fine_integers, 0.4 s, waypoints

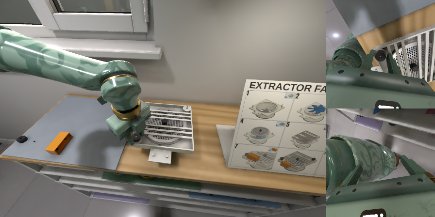R 140 -222 561, 19 52 -83, 61 -73 -31, 110. L 414 128 901, 2 0 -100, 83 -55 1, 36. Base. Head 7 44. Camera 206 10 1247, 71 9 -70, 13 -99 0
14016,-22202,56077,-25170,-7999,-4897,11000,41381,12795,90090,27634,14789,264,3576,0,0,0,1293,7695

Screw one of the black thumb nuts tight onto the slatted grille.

13995,-22194,56102,-25170,-8000,-4896,11000,41373,12786,90088,23552,20697,261,3576,0,6,1,1277,7712
